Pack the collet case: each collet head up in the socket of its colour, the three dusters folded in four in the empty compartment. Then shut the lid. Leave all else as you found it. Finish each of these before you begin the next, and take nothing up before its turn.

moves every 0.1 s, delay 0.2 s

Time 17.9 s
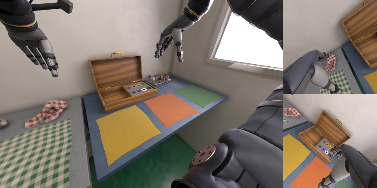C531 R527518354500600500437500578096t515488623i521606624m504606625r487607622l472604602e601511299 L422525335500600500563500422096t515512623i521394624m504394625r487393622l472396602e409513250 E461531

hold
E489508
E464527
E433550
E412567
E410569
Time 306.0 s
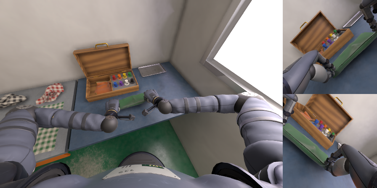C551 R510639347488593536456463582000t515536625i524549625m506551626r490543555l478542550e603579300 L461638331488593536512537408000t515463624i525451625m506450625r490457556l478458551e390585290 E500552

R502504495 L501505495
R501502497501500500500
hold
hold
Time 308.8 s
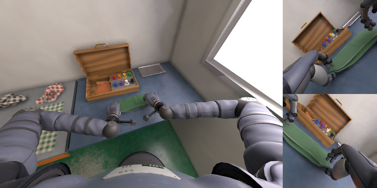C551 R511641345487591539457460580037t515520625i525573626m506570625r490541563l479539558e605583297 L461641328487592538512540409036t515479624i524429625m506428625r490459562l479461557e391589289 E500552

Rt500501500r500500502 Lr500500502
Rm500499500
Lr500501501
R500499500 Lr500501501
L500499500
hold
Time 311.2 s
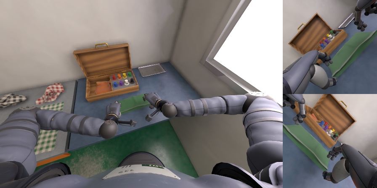C551 R511636339491596526445473579040t515519624i524574626m506574625r490541566l479539559e607571301 L464635323491596527504527404041t515481624i524426625m506425625r490460566l478461559e388583290 E500552

R494493505488491495500t500503500i500494500m500496500 L501494507487510497500t500497500i500505500m500504500
R495494506490491496500t500503500i500494500m500496500 L501495507489509497500t500497500i500505500m500504500
R496496505492493497500t500503500i500494499m500496500 L501496507492507497500t500497500i500505500m500504500
R497497503494495497500t500504500i500494499m500496500e490480508 L501497505494505498500t500497500i500505500m500504500
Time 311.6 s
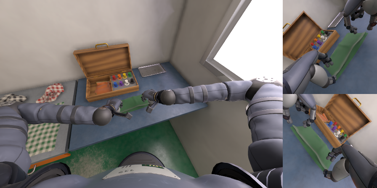C551 R509633340497600509432491573029t515524624i524566626m506569625r490541566l479539559e602559306 L465633325497600509490508401030t515476624i524432625m506430625r490460566l478461559e383575288 E500552

R498498502495496498500t500504500i500495500m500496500 L500498503495504499500t500496500i500505500m500504500
Rt500504500i500496500m500496500 Lt500496500i500505500m500504500
Rt500504500i500496500m500496500 Lt500496500i500505500m500504500
Rt500504500i500495500m500496500 Lt500496500i500505500m500504500
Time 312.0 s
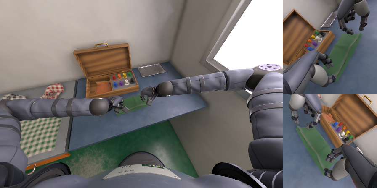C551 R508632341500600500427500568019t515528624i524559625m506564625r490541566l479539559e599552309 L466632327500600500483500402021t515473624i524438625m506435625r490460566l478461559e382572288 E500552

Rt500504500i500496500m500496500 Lt500496500i500505500m500504500
Rt500504500i500495500m500496500 L500500500t500496500i500506500m500504500
Rt500504500i500496500m500495500 Lt500496500i500506500m500504500
Rt500504500m500495500 Lt500496500m500504500
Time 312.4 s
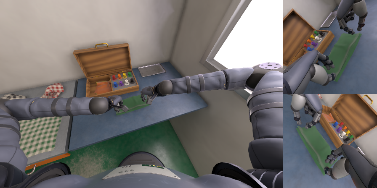C551 R508632341500600500427500568010t515532624i524554625m506559625r490541566l479539559e599552309 L466632327500600500482500402011t515468624i524444626m506440625r490460566l478461559e382572288 E500552

Rt500504500m500495500 Lt500496500m500504500
Rt500497500i500507500m500505500 Lt499503500i500493500m500496500
R502499502t499488500i500518500m500515500 L501499501500502500500t499512500i500482500m500486500
R504498504500501500500t499479500i501527501m500519500 L502499502500505500500t500521500i501472501m500478500
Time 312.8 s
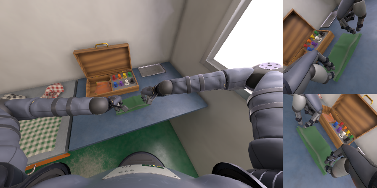C551 R508632341500600500427500568001t516536624i524551625m506554625r490541566l479539559e599552309 L466632327500600500483500402002t516464624i524449626m506444625r490460566l478461559e382572288 E500552

R506498507500502500500t500478500i500520500m500521500 L503500504500508500500t500522500i500481500m500478500
R507498508500503500500i499516500m500516500 L504500505500510500500i499484499
R509497510500504500500i499508499 L506499506500512500500m500493500
R510497512500504500500 L507499506500514500500e499491502
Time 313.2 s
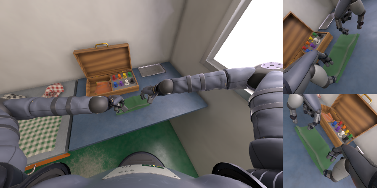C551 R510631343500600500428500569045t515516625i524576626m506576625r490541566l479539559e600552308 L467632328500600500474500403047t515485624i525424626m506421625r490460566l478461559e381571287 E500552

R512496514500504500500 L508499507500516500500
R514496516500505500500 L508499508500517499500
R515495517500506500500 L508500508500517499500
R515495518500506500500 L508500508500517500500
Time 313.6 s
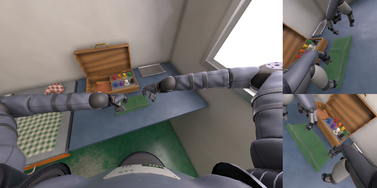C551 R514630348500600500432500573057t515511624i524583625m506583625r490541566l479539559e602551307 L469631330499600500456500410057t515489624i524417625m507417625r490460566l478461559e381568288 E500552

R515495518500506500500e504493497 L510501509500517500500
R515495518500506500500e502493498 L510501509500517500500e507491510
R515496518500506500500 L510502509500517500500e508490511
R515497519500505500500 L511502510500517499500e510490512
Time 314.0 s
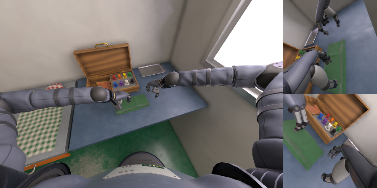C551 R521628356500600500440500580057t515511624i524583625m506583625r490541566l479539559e604548305 L474632334500600500432499427057t515489624i523417625m507417625r490460566l478461559e383564292 E500552

R514498519500505500500 L512504510500517499500
R513497520501506500500 L512503511500517500500
R512498519501506500500 L510505510500517500500
R512498517500505500500 L509506509501516500500
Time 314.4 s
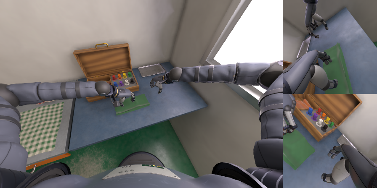C551 R527627365500600500446500584057t515511624i524583625m506583625r490541566l479539559e604548305 L479633339500600500415500447057t515489624i523417625m507417625r490460566l478461559e388561298 E500552

R510498514500504500500 L508513506501510500500
R508498513500504499500 L506520504500505500500
R507499510500503499500 L503521502
R506499508500502500500 L502518501
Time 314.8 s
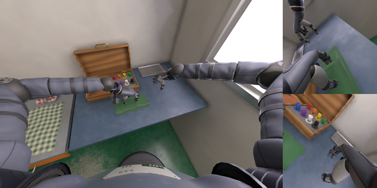C551 R532626372500600500453500588057t515511624i524583625m506583625r490541566l479539559e604548305 L483638342500600500407500463057t515489624i523417625m507417625r490460566l478461559e393563302 E500552

R505499506500502500500 L501514500
R503499505 L500509500
L500504500
hold
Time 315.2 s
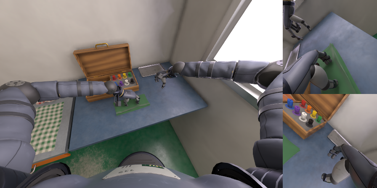C551 R535626375500600500456500590057t515511624i524583625m506583625r490541566l479539559e603548306 L483645343500600500407500464057t515489624i523417625m507417625r490460566l478461559e395567302 E500552

R500501500
hold
Lm500499501
hold
